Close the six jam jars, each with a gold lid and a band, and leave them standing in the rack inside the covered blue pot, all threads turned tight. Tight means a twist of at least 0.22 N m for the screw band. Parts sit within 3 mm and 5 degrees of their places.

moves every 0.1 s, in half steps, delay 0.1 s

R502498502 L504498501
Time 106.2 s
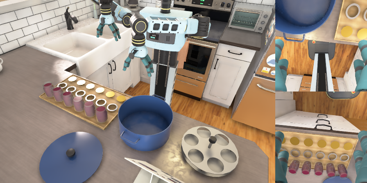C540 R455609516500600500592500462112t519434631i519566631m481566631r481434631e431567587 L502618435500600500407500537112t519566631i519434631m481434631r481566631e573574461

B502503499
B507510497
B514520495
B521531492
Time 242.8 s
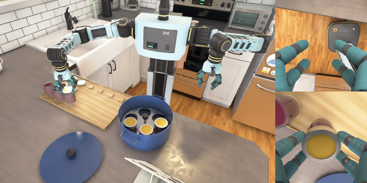C540 R406655443500600499600500509047t519469630i519532631m481532631r481468631e412608519 L588634428500600500406500534038t518527631i519473631m481473631r481527631e654595464

R627446469500440500500
R631452468500438500500
R631454468500438500500
R631454468500438500500
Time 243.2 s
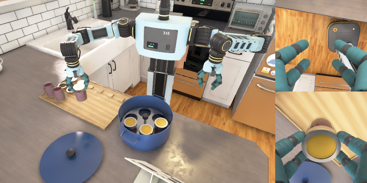C540 R426647437500600500591500541047t519469630i519532631m481532631r481468631e414609512 L588634427500600500406500534038t518527631i519473631m481473631r481527631e654595464

R633452468500436500500e525486423
R633452470500436498500e527466423
R633454470500438500500e531454423
R633454470500438498500e537448422
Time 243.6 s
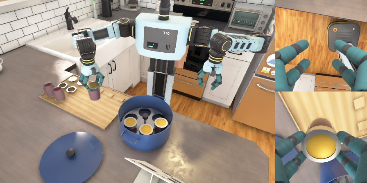C540 R445640432500600500574500568047t519469630i519532631m481532631r481468631e417607502 L589634427500600500406500534038t518527631i519473631m481473631r481527631e654595464

R631456470500438500500e545446422 Le500498500
R631456470500438500500e553448421
R633464468500438500500e563454420
R635470467500438498500e568456425
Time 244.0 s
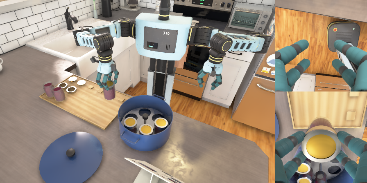C540 R469633426499600500542500591047t519469630i519532631m481532631r481468631e426597486 L589634427500600500406500534038t518527631i519473631m481473631r481527631e654595464

R635480467498438498500e576464426
R635488467498438498500e586474426
R635492467498438498500e591484432
R637494467498436498500
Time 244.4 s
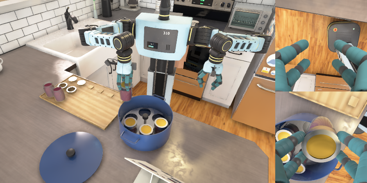C540 R489631421500600500512500599047t519469630i519532631m481532631r481468631e436592477 L589634427500600500406500534038t518527631i519473631m481473631r481527631e654595464

R637494467498436498500
R637496469498438498500
R631496470498440498500
R623496471498444498500
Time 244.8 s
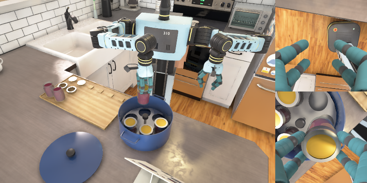C540 R514630414500600500472500596047t519469630i519532631m481532631r481468631e458590464 L589634427500600500406500534038t518527631i519473631m481473631r481527631e654595464

R602496477498454498500
R576496482498466498500
R543496491498480498500
hold
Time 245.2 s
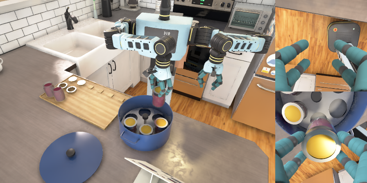C540 R529630410500600500451500587047t519469630i519532631m481532631r481468631e473589461 L589634427500600500406500534038t518527631i519473631m481473631r481527631e654595464

hold
R498496502498498500500
hold
hold
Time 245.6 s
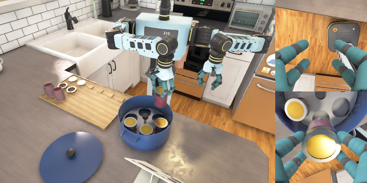C540 R529630410500600500450500586047t519469630i519532631m481532631r481468631e473589461 L589634427500600500406500534038t518527631i519473631m481473631r481527631e654595464

hold
R499498504
hold
R499500504
R499514504
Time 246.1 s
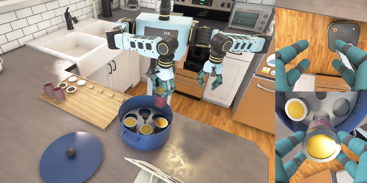C540 R529630410500600499450500586047t519469630i519532631m481532631r481468631e473589461 L589634427500600500406500534038t518527631i519473631m481473631r481527631e654595464

R499536504502500498500
R496564503
R496586503
R496598503
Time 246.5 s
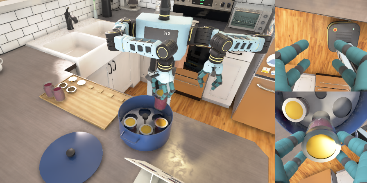C540 R529637410501600500450500586047t519469630i519532631m481532631r481468631e472594461 L589634427500600500406500534038t518527631i519473631m481473631r481527631e654595464

R499596504
R499580504
R499560504
R499548504
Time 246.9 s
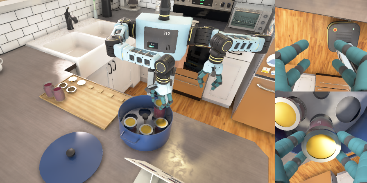C540 R529653410501600501450500586047t519469630i519532631m481532631r481468631e471600461 L589634427500600500406500534038t518527631i519473631m481473631r481527631e654595464

R499540504
R499538504
R499532504
R499522504
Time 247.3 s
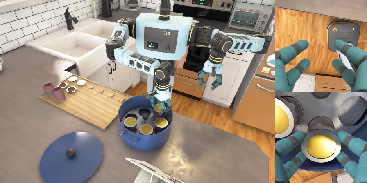C540 R529660410501600501450500586047t519469630i519532631m481532631r481468631e471604461 L589634427500600500406500534038t518527631i519473631m481473631r481527631e654595464

hold
hold
hold
R498500502t500515497i500477494m500477494r500523494
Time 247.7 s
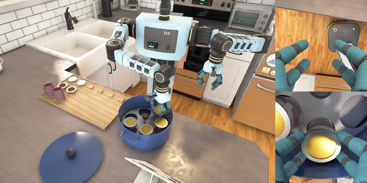C540 R529663410501600500450500586047t519469630i519532631m481532631r481468631e471604461 L589634427500600500406500534038t518527631i519473631m481473631r481527631e654595464

Rt500501500i500501500m500501500r500501500
Rt500498500i500502500m500502500r500498500
Rt500497500i500503500m500503500r500497500
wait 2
R498490502
R499470504
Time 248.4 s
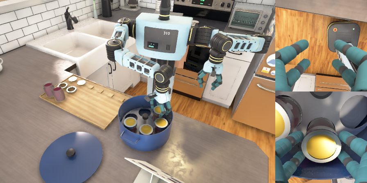C540 R529663410501600500450500586054t520465630i519536631m481536631r481465631e471604461 L589634427500600500406500534038t518527631i519473631m481473631r481527631e654595464

R489448510500498500500
R475432520500494500500
R449436536500492500500t499499500r500499500
R418458557500490500500t499499501
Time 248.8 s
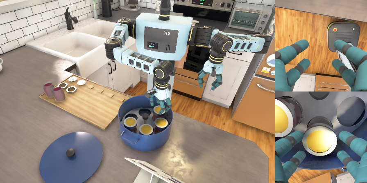C540 R527655411501600500448500586054t519465630i519536631m481536631r481465631e466600462 L589634427500600500406500534038t518527631i519473631m481473631r481527631e654595464

R392480573500488500500
R379492583500486500500
R375498586502486500500
R376500588502486502500
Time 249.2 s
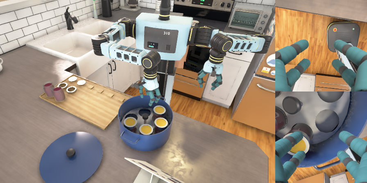C540 R511651422501600498442502582055t519464631i519536631m481536631r481464631e445600470 L589634427500600500406500534038t518527631i519473631m481473631r481527631e654595464

R376502588504486501500
R376504588504486501500
R376508588504486501500t500503500i500496500m500496500r500504500
R376514588502486502500t500508499i500488499m500488499r500512499
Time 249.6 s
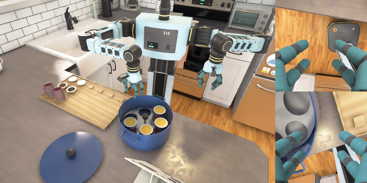C540 R491651436501600499436502577055t519464631i519536631m481536631r481464631e427601485 L589634427500600500406500534038t518527631i519473631m481473631r481527631e654595464

R378520587502486502500t500504500i500495500m500495500r500505500
R379526585502486502500t500499500i500501500m500501500r500499500
R379528585502486502500
R379530585502486502500
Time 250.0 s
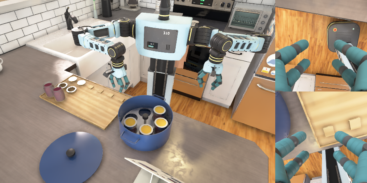C540 R471654450501600499430501572046t519468631i519531631m481531631r481469631e415602507 L589634428500600500406500534038t518527631i519473631m481473631r481527631e654595464

R379530585502486500500
R379530585502486500500
R379530585502486502500
R379530585500486502500
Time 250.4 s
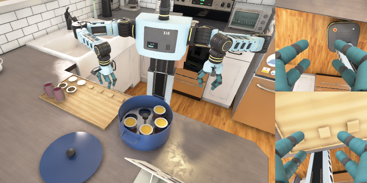C540 R451659463501600499425502566050t519466631i519533631m481533631r481467631e411602532 L589634428500600500406500534038t518527631i519473631m481473631r481527631e654595464

R379528583500486502500
R381528585500486502500
R381528583500486502500e532486606
R381528583500488502500e536490594
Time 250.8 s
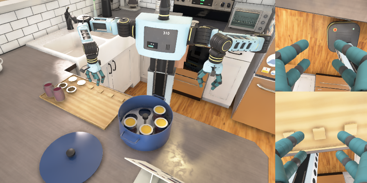C540 R431664476501600499420501560050t519466631i519533631m481533631r481467631e416599553 L589634428500600500406500534038t518527631i519473631m481473631r481527631e654595464

R383528580500488502500
R387528580500488502500
R400526572500488502500
R420518559500490502500
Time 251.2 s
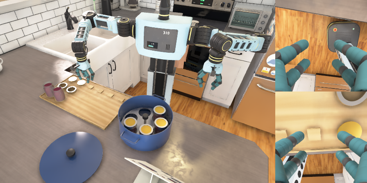C540 R412669489501600499416501554050t519466631i519533631m481533631r481467631e421597565 L588634428500600500406500534038t518527631i519473631m481473631r481527631e654595464

R445512541
hold
hold
hold
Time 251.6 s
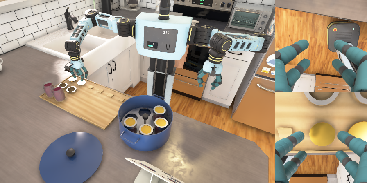C540 R403671496501600499414501551050t519466631i519533631m481533631r481467631e423596567 L588634428500600500406500534038t518527631i519473631m481473631r481527631e654595464

hold
hold
R502514502
R504532501500498500500
R504546501
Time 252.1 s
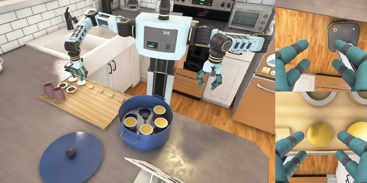C540 R403673496500600500414500551050t519466631i519533631m481533631r481467631e422596566 L588634428500600500406500534038t518527631i519473631m481473631r481527631e654595464

R502550502
R502544502
R500536502
R502522502
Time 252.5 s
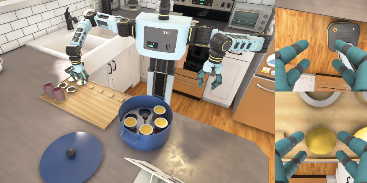C540 R403680496501600500413501550050t519466631i519533631m481533631r481467631e421596564 L588634428500600500406500534038t518527631i519473631m481473631r481527631e654595464

hold
hold
Rt500505500i500495500m500495500r500505500
hold
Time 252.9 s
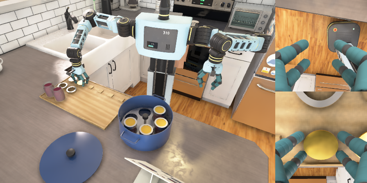C540 R403683496500600500413501550050t519466631i519533631m481533631r481467631e421597563 L588634428500600500406500534038t518527631i519473631m481473631r481527631e654595464

Rt500505500
Rt500502500i500499500m500499500r500501500
Ri500499500m500499500r500501500
Rt500501500
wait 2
R500486502
R497470496e503508506
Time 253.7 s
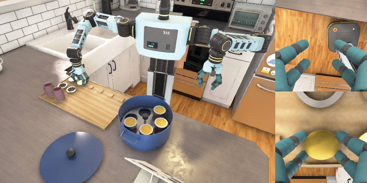C540 R403682496500600500413501550044t519470631i519530631m481530631r481470631e421596564 L588634428500600500406500534038t518527631i519473631m481473631r481527631e654595464

R491452481
R482438464
R469428444
R459422427
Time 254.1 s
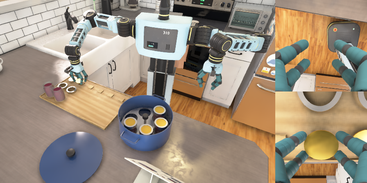C540 R401675492500600500413501550044t519470631i519530631m481531631r481470631e420598562 L589634428500600500406500534038t518527631i519473631m481473631r481527631e654595464

R453420414
R450422408
R449430405500500502500
R447440401
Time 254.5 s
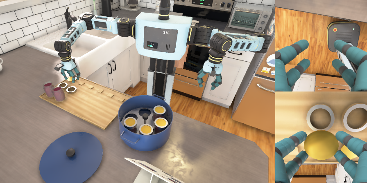C540 R393662478501600500413501550044t519470631i519530631m481531631r481470631e414599549 L588634427500600500406500534038t518527631i519473631m481473631r481527631e654595464

R446454399
R449466403
R457478419
R469484440
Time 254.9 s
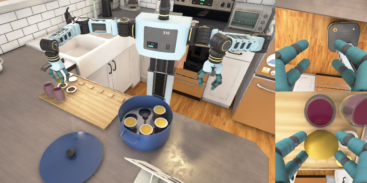C540 R384655462501600500413501550044t519470631i519530631m481531631r481470631e411600531 L588634428500600500406500534038t518527631i519473631m481473631r481527631e654595464

R481490467
hold
hold
hold
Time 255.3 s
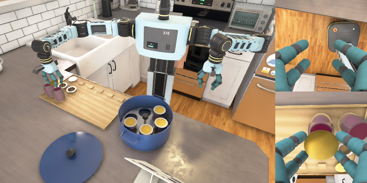C540 R381653456501600500413501550044t519470631i519530631m481531631r481470631e411601526 L588634428500600500406500534038t518527631i519473631m481473631r481527631e654595464

hold
hold
R502516500
R504532499
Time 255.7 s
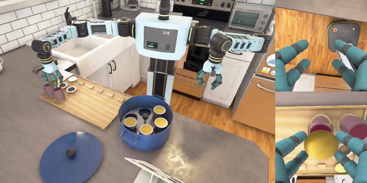C540 R380654456500600500413500550044t519470631i519530631m481531631r481470631e411601526 L588634428500600500406500534038t518527631i519473631m481473631r481527631e654595464

R504542501
R502542502
R502538502
R502530502t500501500
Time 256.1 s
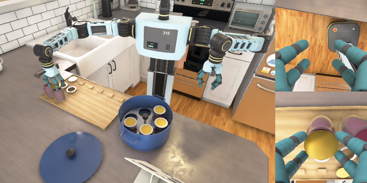C540 R380661455500600500413500550044t519470631i519530631m481531631r481470631e411602526 L588634428500600500406500534038t518527631i519473631m481473631r481527631e654595464

R502520502t500501500i500499500m500499500r500501500
Rt500499500i500501500m500501500r500499500
Rt500496500i500504500m500504500r500496500
Rt500494500i500506500m500506500r500494500
